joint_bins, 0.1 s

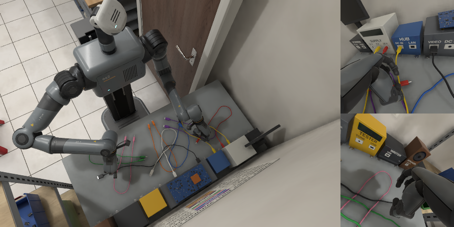R joints 21 70 -39 130 -153 92 -94, 431 -247 96, -3 -9 -100, 85 -53 2, 16, tips 17 24 108, 26 69 109, 6 44 75, -13 40 67. L joints -5 13 -11 110 -5 -71 58, 528 267 35, 12 -27 -96, -79 -61 7, 10, tips 17 -28 107, 26 -64 109, 6 -44 75, -13 -40 67. Torso joints 751. Base. Camera 674 -149 1342, -26 25 -93, 53 84 7

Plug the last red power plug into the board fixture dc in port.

128 128 128 128 128 128 128 42 128 128 128 128 128 128 128 128 128 128 128 128 129 126 126 123 124 130 131 27 128 128 128 128 128 128 128 128 128 128 128 128 128 128 128 128
